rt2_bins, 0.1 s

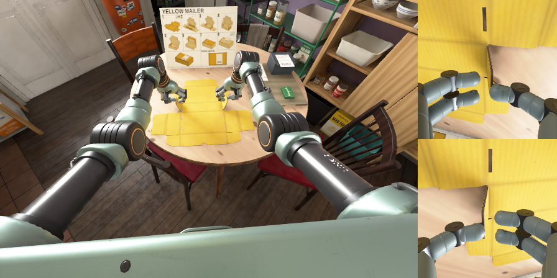R 722 -134 817, 21 21 -95, -3 98 21, 10, tips 0 -11 125, 12 16 131, -12 16 130. L 726 101 818, 24 -22 -94, 7 97 -21, 10, tips 0 11 125, 12 -16 131, -12 -16 130. Base. Camera 123 -6 1395, 54 -4 -84, -8 -100 0

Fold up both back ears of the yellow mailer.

0 128 136 129 132 128 130 235 128 128 128 128 128 128 128 128 128 129 119 128 125 126 127 236 128 128 128 128 128 128 128 128 128 128 128 128
